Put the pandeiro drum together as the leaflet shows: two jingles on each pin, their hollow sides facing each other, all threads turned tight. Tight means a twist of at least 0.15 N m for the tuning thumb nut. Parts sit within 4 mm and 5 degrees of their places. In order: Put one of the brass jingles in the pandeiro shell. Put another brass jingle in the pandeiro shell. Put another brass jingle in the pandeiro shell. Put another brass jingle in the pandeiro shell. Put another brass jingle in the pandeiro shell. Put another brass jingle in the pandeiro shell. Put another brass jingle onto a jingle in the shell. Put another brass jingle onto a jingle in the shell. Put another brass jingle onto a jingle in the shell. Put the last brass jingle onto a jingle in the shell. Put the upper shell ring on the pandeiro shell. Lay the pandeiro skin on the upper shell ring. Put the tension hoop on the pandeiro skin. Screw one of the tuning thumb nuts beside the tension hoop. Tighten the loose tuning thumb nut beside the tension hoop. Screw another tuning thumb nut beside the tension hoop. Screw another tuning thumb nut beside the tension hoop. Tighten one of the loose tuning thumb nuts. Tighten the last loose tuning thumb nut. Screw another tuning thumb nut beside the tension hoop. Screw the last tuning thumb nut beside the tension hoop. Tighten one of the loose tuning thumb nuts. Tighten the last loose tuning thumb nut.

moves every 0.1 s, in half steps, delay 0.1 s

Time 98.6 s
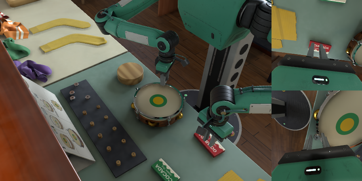C545 R527706467500600500455500411031e461664531 L561701381500600500443500582018e652627372

R500500502500452500500
R500498504500408500500
R500498504500386500500
R500498502500384500500
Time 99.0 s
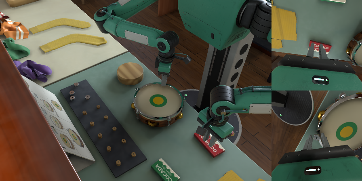C545 R527707468500600500499500400031e460659530 L561701381500600500442500582018e652627372

R502498502500382500500
R500498502498382500500
R500498502498382500500
R500498504500384500500e491460493
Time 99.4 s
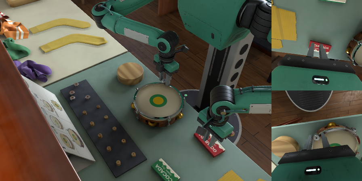C545 R527707467500600500576500435031e458652529 L561701381500600500443500582018e652627372

R500498502500382500500
R500498502498382500500
R500498502498384500500
R500498504500384500500
